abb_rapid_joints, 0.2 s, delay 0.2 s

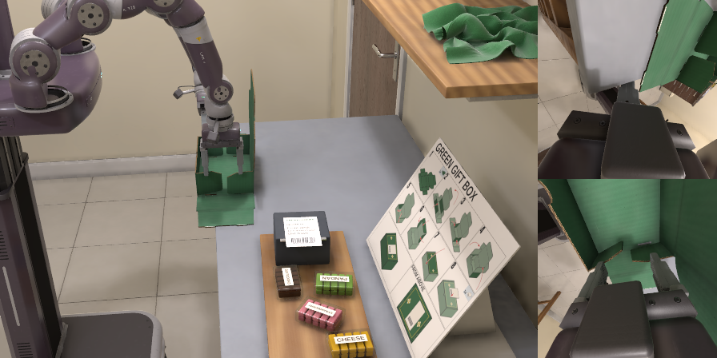R joints -11 55 12 95 -1 18 -77, 461 -114 941, 0 0 -100, 100 -3 0, 78. L joints 34 71 35 51 39 55 -68, 415 288 855, -2 -63 -78, -3 -78 63, 0. Torso joints 868. Base. Camera 461 -1665 1768, 7 87 -49, 100 -9 -2
T_ROB_R: MoveAbsJ [-10.6,55.0,12.2,94.9,-0.6,17.6,-76.9], vmax, fine, tool0;
T_ROB_R: g_MoveTo 77.9;
T_ROB_L: MoveAbsJ [33.8,70.8,35.3,50.9,38.8,54.8,-67.8], vmax, fine, tool0;
T_ROB_L: g_MoveTo 0.0;
Set_torso [867.7];
Set_base [0.0,0.0,0.0];

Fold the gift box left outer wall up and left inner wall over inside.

T_ROB_R: MoveAbsJ [-10.5,56.1,12.2,94.0,-0.5,17.9,-77.0], vmax, fine, tool0;
T_ROB_R: g_MoveTo 78.1;
T_ROB_L: MoveAbsJ [31.6,64.7,39.1,56.0,41.5,51.9,-68.2], vmax, fine, tool0;
T_ROB_L: g_MoveTo 5.0;
Set_torso [866.6];
Set_base [-0.1,0.1,0.0];
